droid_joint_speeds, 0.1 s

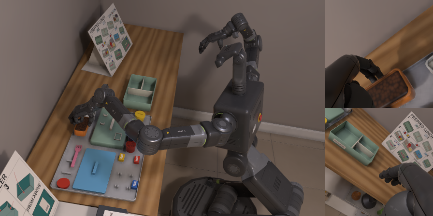R joints 140 76 -62 127 -64 104 -139, 311 -273 282, 0 -1 -100, 94 34 0, 96, tips 15 -12 123, 21 106 124, 4 106 125, -13 107 122, -28 104 102. L joints 109 50 -89 74 66 -71 48, 684 380 73, 0 0 -100, -94 -35 0, 51, tips 15 -14 124, 24 -80 125, 6 -80 125, -10 -40 61, -21 -40 56. Torso joints 144. Base. Camera -129 1528 1321, 27 -73 -62, -89 -44 12

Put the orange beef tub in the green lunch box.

[-0.03, 0.02, -0.02, 0.03, -0.02, -0.03, -0.01, 0.00, 0.000, 0.000, 0.000, 0.000, 0.000, 0.000, 0.000, 0.000, 0.000, 0.000, 0.000, 0.000, 0.000, 0.000, 0.000, 0.33, -0.14, -0.18, 0.20, 0.20, -0.29, 0.23, 0.62, 0.000, 0.000, 0.000, 0.000, 0.000, 0.000, 0.000, 0.000, 0.000, 0.000, 0.000, 0.000, 0.000, 0.000, 0.000, 0.009, 0.000, 0.000, 0.00]
